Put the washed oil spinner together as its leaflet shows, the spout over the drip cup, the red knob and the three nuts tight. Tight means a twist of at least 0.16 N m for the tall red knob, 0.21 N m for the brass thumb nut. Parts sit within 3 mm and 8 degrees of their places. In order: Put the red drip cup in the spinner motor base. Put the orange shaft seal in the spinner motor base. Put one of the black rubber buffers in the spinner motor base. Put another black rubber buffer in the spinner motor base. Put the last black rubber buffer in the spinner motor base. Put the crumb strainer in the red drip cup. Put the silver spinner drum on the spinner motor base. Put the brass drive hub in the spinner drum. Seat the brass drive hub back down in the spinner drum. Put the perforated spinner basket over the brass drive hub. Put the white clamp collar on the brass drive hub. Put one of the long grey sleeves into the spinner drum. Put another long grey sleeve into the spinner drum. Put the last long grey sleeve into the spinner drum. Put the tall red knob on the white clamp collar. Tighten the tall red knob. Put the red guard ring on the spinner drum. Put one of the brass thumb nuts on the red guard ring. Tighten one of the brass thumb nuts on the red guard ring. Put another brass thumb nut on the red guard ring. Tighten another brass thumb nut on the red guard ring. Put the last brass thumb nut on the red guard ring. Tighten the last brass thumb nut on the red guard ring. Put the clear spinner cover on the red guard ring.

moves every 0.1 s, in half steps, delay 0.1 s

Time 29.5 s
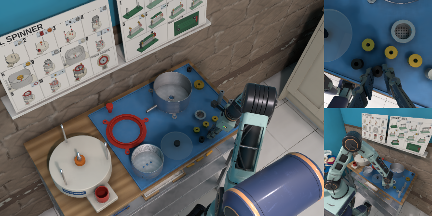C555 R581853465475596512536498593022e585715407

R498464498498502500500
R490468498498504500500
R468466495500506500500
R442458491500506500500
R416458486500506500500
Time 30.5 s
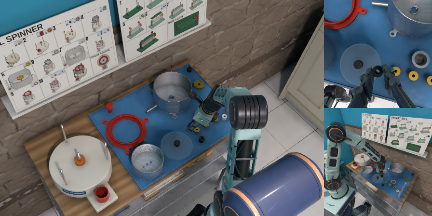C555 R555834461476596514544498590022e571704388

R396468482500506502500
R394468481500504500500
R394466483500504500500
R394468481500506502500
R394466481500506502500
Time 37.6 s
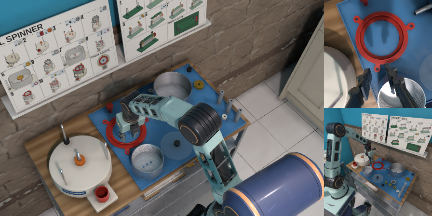C555 R491831445493599512589501546034e541710382

R606516517494516496500
R604516518494516496500
R604514518494516496500
R606514519494516498500
R608516519496516498500
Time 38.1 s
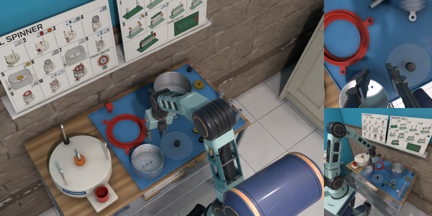C555 R519835450496600508595501533041e550707385

R604516516496516498500
R604516516494516498500
R608516519494516498500
R604516518494514498500
R598514516496514498500
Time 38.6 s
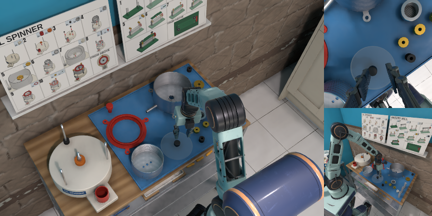C555 R548839454498600504598501518041e558707390

R590512516496514498500
R568508512496510498500
R540506507498506498500
R518502504
hold
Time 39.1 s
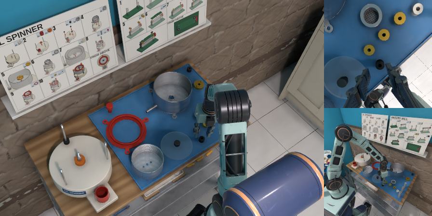C555 R569842458499600500600501508041e563709397

R502500500
hold
R500500500
R498508500
R500524500
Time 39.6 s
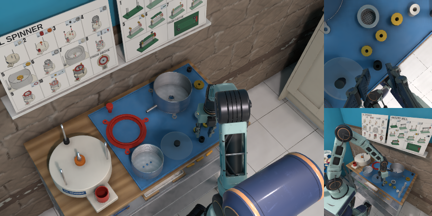C555 R569842458500600501600500508041e563709397

R500540500
R500546500
R500540498
R500528500
R500516500
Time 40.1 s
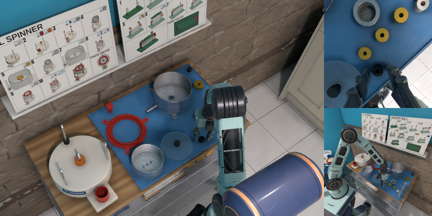C555 R569851458500600500600500508041e562713403

hold
hold
R500500500
R500500500500500500477
hold
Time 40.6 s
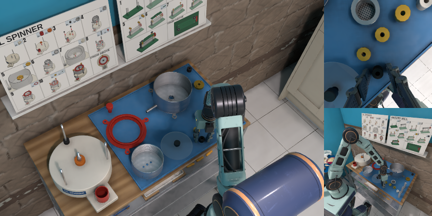C555 R569854458500600501600500508041e562714405

hold
hold
hold
hold
R496492498
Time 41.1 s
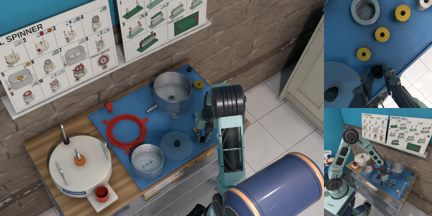C555 R569853458500600501600500508022e562714405

R490476496500498500500
R470462487500492500500
R443456473500486500500
R423458462500482500500
R413460458500482500500
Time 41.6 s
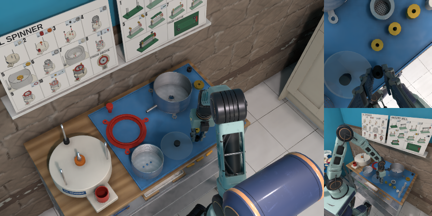C555 R560845454500600501599500515022e560710397

R409460460498480500500
R411462458498480500500
R411462458498480500500
R411462456500480502500
R411462458500480502500
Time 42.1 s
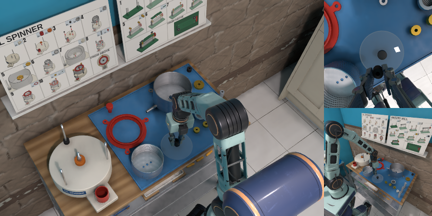C555 R535834442500600501594500533022e557704383

R411462460498480502500
R411462460498480500500
R409462456498478500500
R409462456500478500500
R411462458500480502500
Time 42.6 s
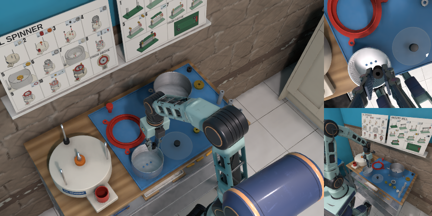C555 R511824431500600500586500551022e555703375

R411462460500480502500
R411462458498480502500
R407462456498480500500
R409462456500480500500
R409462458500478502500
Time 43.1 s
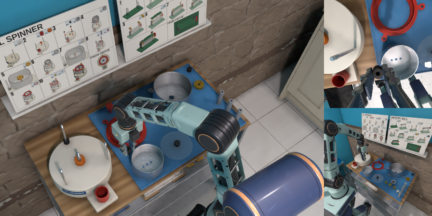C555 R486813420500600500575500566022e550704373

R411462460500480502500
R411462460500480502500
R411462458500480500500
R411462456498480500500
R407462456498478502500
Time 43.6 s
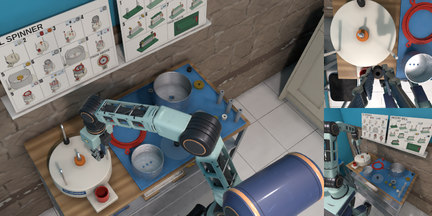C555 R462802408500600500561500579022e539708373

R407464458500478502500
R409464458500478502500
R413470460500476502500
R419478462500472502500
R437492470500470502500
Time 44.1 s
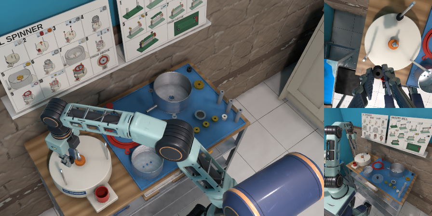C555 R437793397500600500542501591022e523717373

R464510483500472500500
R484514494500480502500
R494508498500490502500
hold
hold
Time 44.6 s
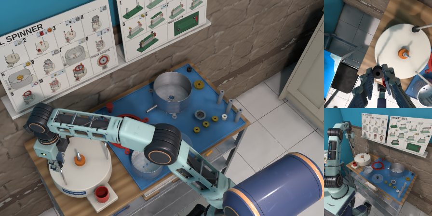C555 R430794394499600500525500597022e516724374

hold
R502516500
R502532500
R502532500500500498500
R500522502
R500516500
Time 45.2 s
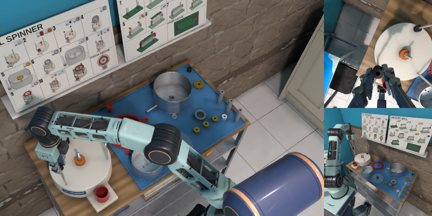C555 R430799394500600500525500597022e516724374

R500518500
R500530500
R500546500
R500554500
R500556500
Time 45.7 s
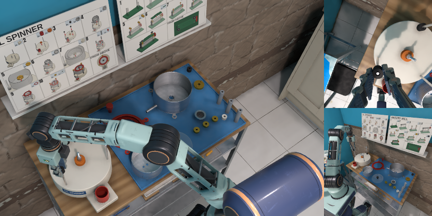C555 R430807394500600500525500597022e515725374

R500556500
R500556500
R502558500
R500556500
R500554500
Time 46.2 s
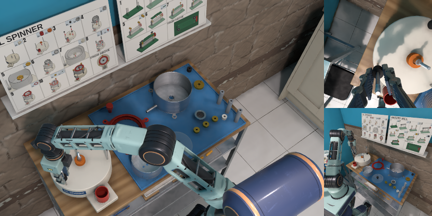C555 R430822394500600500525500597023e512728375

R500550500
R500540500
R500524500
hold
R500504500
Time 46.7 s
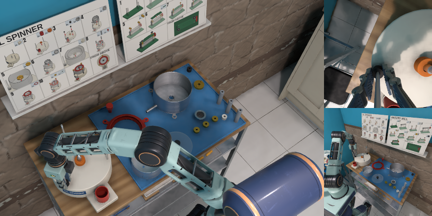C555 R430834394500600500525500597023e509731376

hold
hold
R500502500500500500511
hold
hold
hold
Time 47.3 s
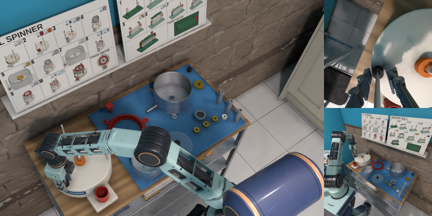C555 R430834394500600500525500597034e509732376

R500490498
R502470496
R510446484500502502500
R521426468500506504500
R531416455502508504500
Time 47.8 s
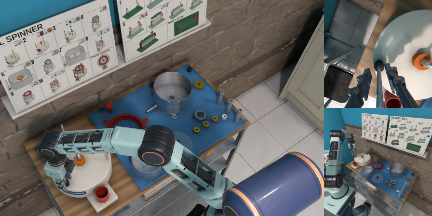C555 R431826392499600500526501597034e512728375

R537412447502510504500
R545416455502512504500
R555418469502514504500
R566434502502516506500
R571462542502516506500
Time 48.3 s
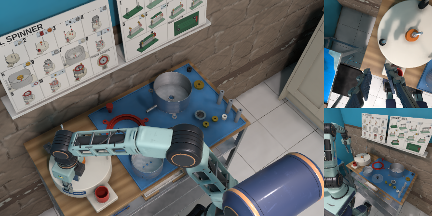C555 R444803381493600503536500593034e529712366

R570488574502514506500
R568504590502514504500
R564510592502512504500
R560512591502512504500
R562512591504512504500
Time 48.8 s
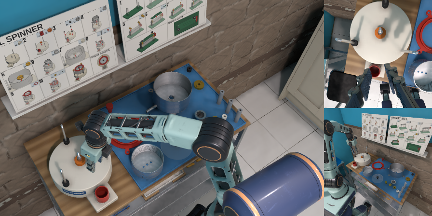C555 R462802401488599506548501588034e546704367

R562512591504512504500
R560512589504512504500
R562512589504512504500
R562512591504512504500
R560512591506512504500
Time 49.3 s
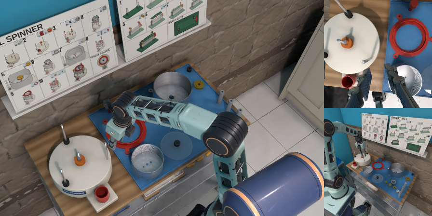C555 R479805426484598510558501582034e554702369

R562514591506512504500
R564514592504512504500
R562512589504512504507
R560512589506512504500
R560510589506512504500
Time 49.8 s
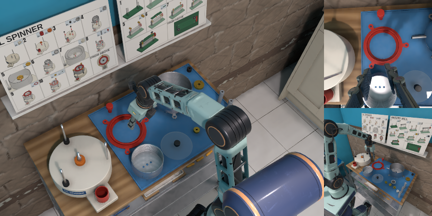C555 R497809450481597516566500575037e557702375

R560512589506512504500
R562512593506514504500
R560512589506512504500
R562512591506512504500
R562514591506512504500
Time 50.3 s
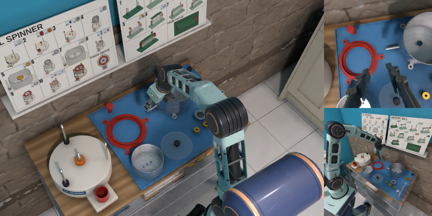C555 R514812475480595523574500567041e557705385

R562514591506512504500
R562512589506512504500
R562512589506512504500
R560512587506512504500e503528550
R562512591508514502500e505530552
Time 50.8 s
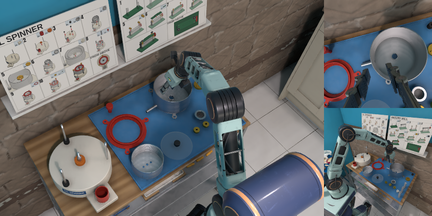C555 R531815499479593529581500558041e559711399

R560512589508512502500e513532552
R562512589506512504500e517538554
R562512589506512504500
R562512591508512502500
R562512591508512502500
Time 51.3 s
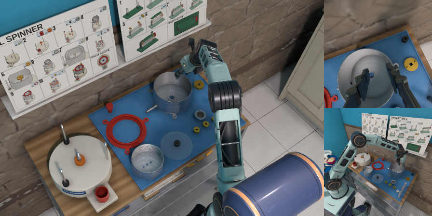C555 R547818521480591535587500550041e562722415

R558516591508514504500
R554524589510514504500
R544538587510516502500
R528558583510518502500
R508570570512520504500
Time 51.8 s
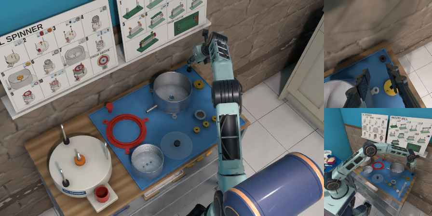C555 R563826547483588544593499537041e568739431

R493572552512518504500
R485558534510514502500
R488536518506508500500
R492516508
hold
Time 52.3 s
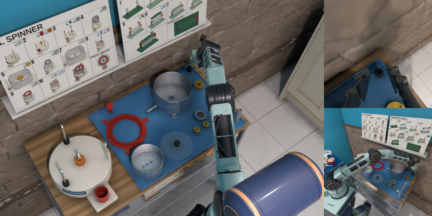C555 R562840558487585551597499525041e567754438

hold
hold
hold
R498518500
R498534500
R498546500
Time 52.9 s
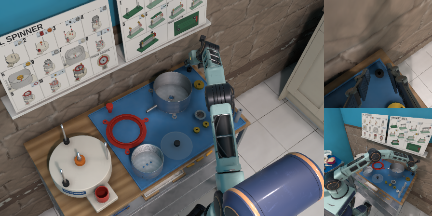C555 R562842558487585552597499525041e566755438

R500544500
R500536500
R500524500
R500510500
R500508500500500500500
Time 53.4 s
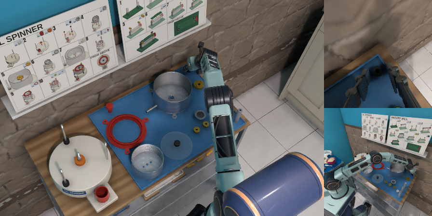C555 R562851558487584552597499525041e567760440

hold
R500508500500500500477
hold
hold
hold
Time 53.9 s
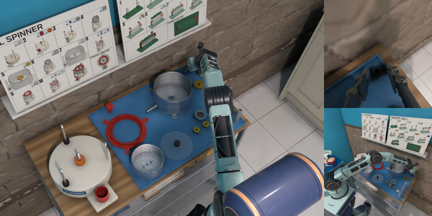C555 R562851558488584553597498525036e566759440

R498506498498500502500
hold
R498502500
R500486498498500500495
R500466496
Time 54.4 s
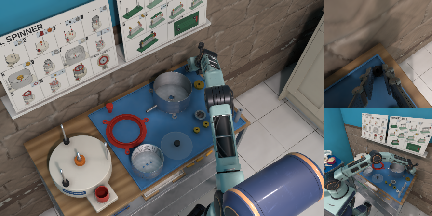C555 R562851558487584553597499525022e567759440

R504452494500498500500
R506452490
R508456486500498500500
R504452482500498500500
R497442466500496500500
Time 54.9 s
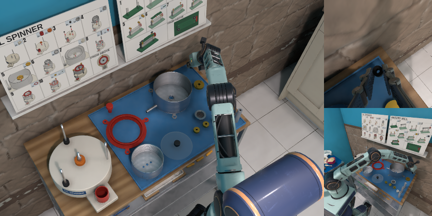C555 R563841556486584552597499526022e568751437

R485432448498496500500
R470434431498496500500
R458450423498496498500
R446466415498494500500
R440472413e470436435
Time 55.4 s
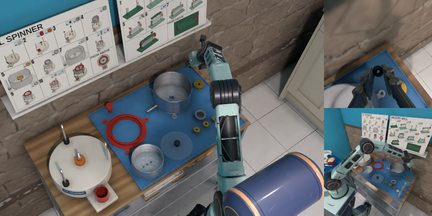C555 R557825541485584552596499529022e565731425

R438478415498496500500
R436478412498496498500
R440478413498496498500
R438478413498496500500
R438480415498496500500
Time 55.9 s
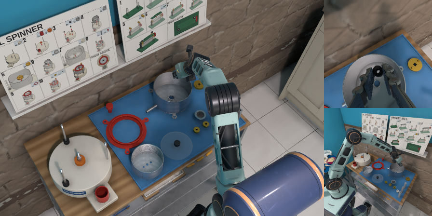C555 R541819518483584551594499533022e558716406

R438478415498496500500
R438476413498496500500
R440478415498496500500
R440478417500496500500
R438478417500496500500
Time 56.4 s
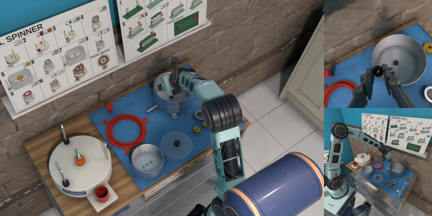C555 R524813495481584550593500536022e555706388

R438478413498496500500
R440478415498496498500
R440478417500496498500
R438478417500496500500
R440478415498496500500
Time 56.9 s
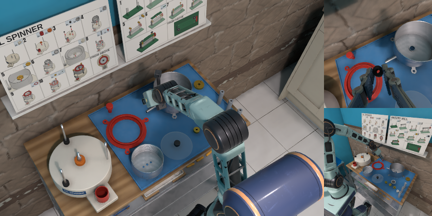C555 R507807472479584550592499540022e555701370

R440478415498496500500
R438478415500496500500
R438478415500496500500
R438478415498496500500
R438476415498496500500
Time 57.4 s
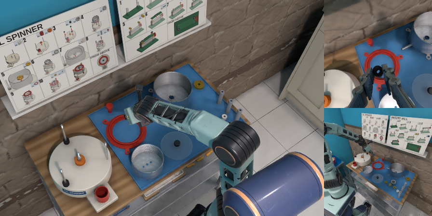C555 R490801449477584549590499543022e560699361

R438478415500496500500
R440480415500496502500
R448482425500496502500
R455484437498496500500
R469490455
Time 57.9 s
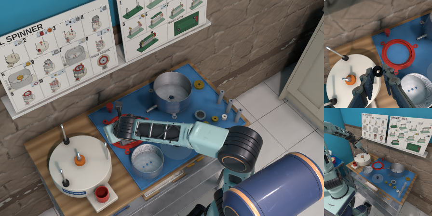C555 R473795427475584548589500546022e561699357

R483494478
R494498492
R500500498500498500500
hold
hold
